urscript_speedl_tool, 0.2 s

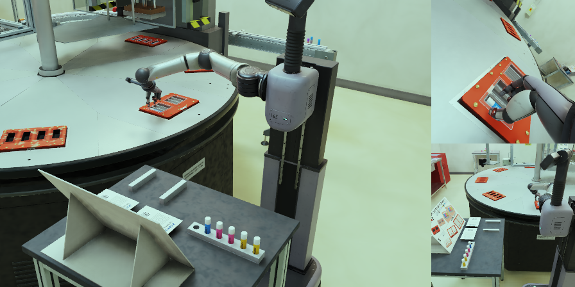R -281 829 1957, -13 99 7, 53 1 85, 18, tips 13 18 104, 13 61 105, 5 36 62, -8 34 55. Base. Camera 1791, 1 47 88, 100 -3 0

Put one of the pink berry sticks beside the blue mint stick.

speedl(in_tool([-0.085, -0.219, -0.062, 0.24, 0.28, -0.55]), a=5)
rq_move(198)
set_thumb([0.000, 0.000, 0.000])
set_index([0.000, 0.000, 0.000])
set_middle([0.000, 0.000, 0.000])
set_ring([0.000, 0.000, 0.000])
set_base([0.000, 0.000, 0.00])
